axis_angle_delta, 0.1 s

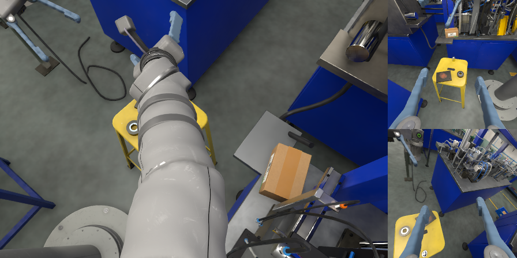R 677 83 1042, 49 70 -52, 83 -19 53, 124. L 535 330 966, 26 -80 -55, -96 -18 -20, 124. Camera 434 -286 1541, 27 27 -92, 71 -71 0

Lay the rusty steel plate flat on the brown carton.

right position: 0.8 0.8 -0.7; rotation: -0.12 -0.66 -0.74 3.1
left position: 0.0 0.0 0.0; rotation: -0.96 -0.26 0.06 0.1
